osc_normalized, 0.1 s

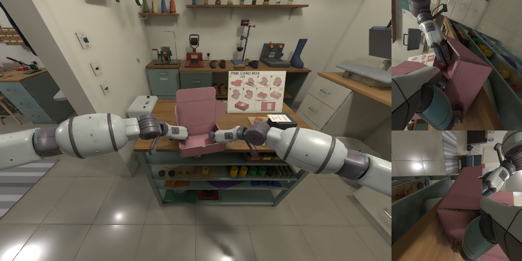R 799 -132 846, 80 10 -59, -12 99 0, 4, tips 17 46 152, 30 69 154, 6 72 151. L 774 97 853, 60 12 -79, -18 98 0, 18, tips 22 -44 151, 30 -85 155, 6 -81 154. Base. Head 0 40. Camera 229 0 1363, 77 0 -64, 0 -100 0

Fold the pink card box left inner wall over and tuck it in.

[0.000, 0.000, 0.000, 0.000, 0.000, 0.000, 1.00, 0.000, 0.000, 0.000, 0.000, 0.000, 0.000, 0.000, 0.000, 0.000, 0.000, 0.000, 0.000, 0.000, 0.000, 0.000, 0.96, 0.000, 0.000, 0.000, 0.000, 0.007, 0.000, 0.000, 0.000, 0.000, 0.000, 0.000, 0.000, 0.000, 0.000]
